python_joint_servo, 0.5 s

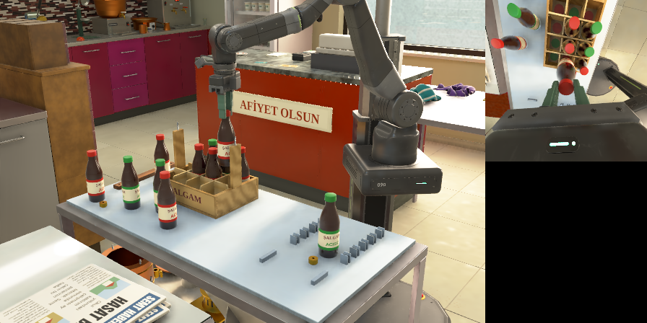R joints 74 37 66 0 77 45, 150 -559 317, 0 0 -100, -87 49 0, 28. Torso joints 499. Base. Camera 1703 -574 724, -94 4 -34, 5 100 -2
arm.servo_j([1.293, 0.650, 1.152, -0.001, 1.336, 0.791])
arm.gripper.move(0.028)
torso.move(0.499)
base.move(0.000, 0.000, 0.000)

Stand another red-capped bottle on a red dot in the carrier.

arm.servo_j([1.293, 0.682, 1.206, -0.001, 1.251, 0.790])
arm.gripper.move(0.018)
